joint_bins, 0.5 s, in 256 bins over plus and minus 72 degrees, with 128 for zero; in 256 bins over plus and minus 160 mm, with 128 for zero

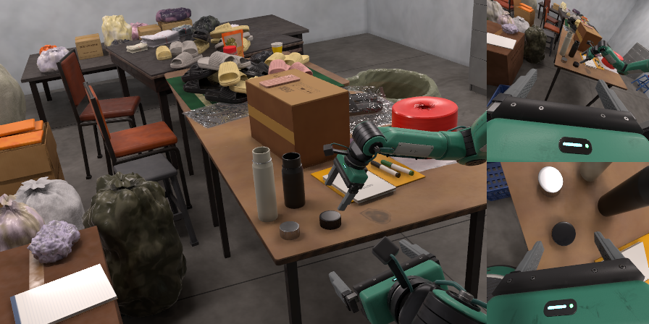R joints -19 45 25 122 -149 91 4, 425 -576 107, 35 -32 -88, -7 -95 31, 94. L joints 51 19 -20 82 -76 85 -40, 663 73 367, -8 -97 -23, -98 3 21, 110. Torso joints 606. Camera 986 672 870, -21 -88 -42, -95 28 -11

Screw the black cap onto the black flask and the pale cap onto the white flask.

131 130 126 123 134 131 127 218 128 128 128 128 128 128 128 255 128
